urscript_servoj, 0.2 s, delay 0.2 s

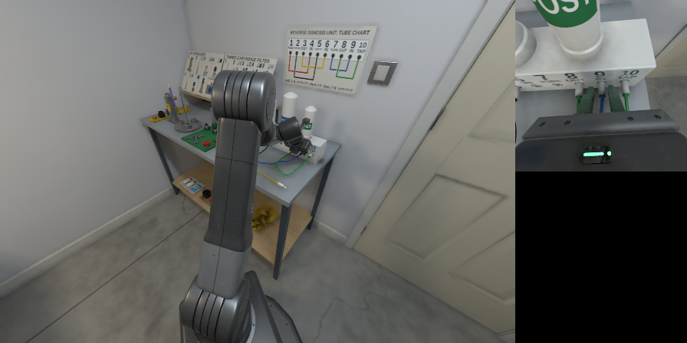R joints 40 38 80 -29 27 43, 504 -511 55, 32 -56 -77, -87 -50 0, 25. Torso joints 279. Camera -90 -35 512, 72 -30 -62, -38 -92 0
servoj([0.6976, 0.6552, 1.4004, -0.5132, 0.4712, 0.7421])
rq_move(196)
set_torso([0.279])

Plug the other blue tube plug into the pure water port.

servoj([0.6797, 0.5971, 1.4220, -0.4400, 0.4898, 0.6407])
